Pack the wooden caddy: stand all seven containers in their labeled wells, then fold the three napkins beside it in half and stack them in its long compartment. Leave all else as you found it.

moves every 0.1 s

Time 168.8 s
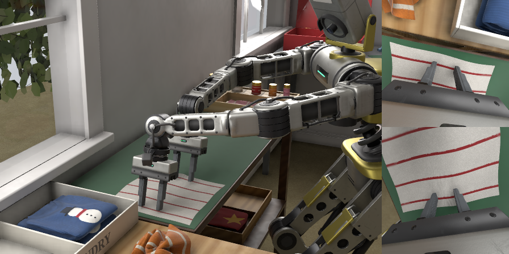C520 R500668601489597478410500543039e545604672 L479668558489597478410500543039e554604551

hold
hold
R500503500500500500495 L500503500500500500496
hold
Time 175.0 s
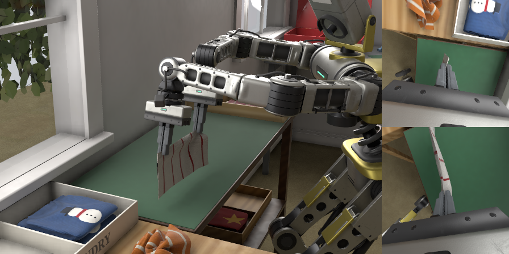C520 R511631604488597479412500548002e544583683 L488631562488597479413500548002e559585542

R520484507500503500500 L516485509500502500500
R519486506 L515486508500502500500
R517487505500502499500 L513487507500502500500
R513490505 L510490505500502500500
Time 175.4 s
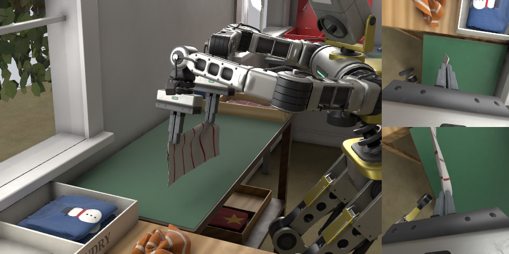C520 R519625607487597479414500551002e544579688 L495625566487597479414500551002e562582538

R509493503501501500500 L507493504
R505497502
L501500500
hold
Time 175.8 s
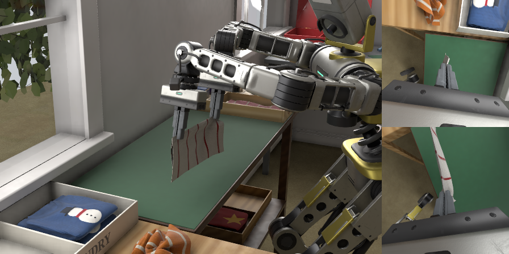C520 R522623608487597479414499552002e544577689 L497623567487597480415500552002e562582538

R499500500
hold
hold
hold
